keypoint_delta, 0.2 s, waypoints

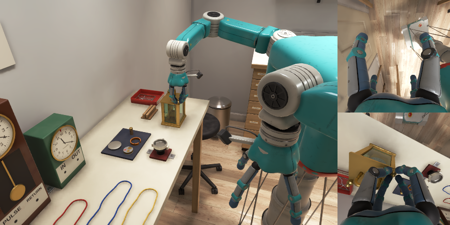R 25 465 890, 0 100 0, -66 0 -75, 14, tips 0 -14 123, 14 0 123, 0 14 123, -14 0 123. L 176 370 322, 0 100 0, -40 0 92, 126, tips 0 73 123, 73 0 123, 0 -73 123, -73 0 123. Base. Camera 604, -2 51 86, 100 3 0

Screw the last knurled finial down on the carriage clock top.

R499500500495501493507501508t500504500i497500500m500496500r504500500 L500500500 B500500500
